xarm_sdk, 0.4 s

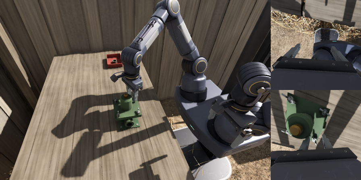R 456 -116 91, 0 0 -100, 31 -95 0, 44. L 220 220 173, 0 0 -100, 0 -100 0, 110. Base. Camera 607 440 641, -22 -72 -66, -96 29 0
right.set_servo_cartesian([455.8, -115.9, 91.2, -179.9, 0.1, 18.3])
right.set_gripper_position(338)
left.set_servo_cartesian([219.7, 220.3, 172.7, -180.0, 0.1, 0.0])
left.set_gripper_position(850)
base.move(0.0, 0.0, 0.0)

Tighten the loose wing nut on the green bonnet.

right.set_servo_cartesian([481.3, -133.0, 90.5, -180.2, 0.0, 39.4])
left.set_servo_cartesian([220.1, 220.3, 172.8, -180.0, 0.1, 0.0])
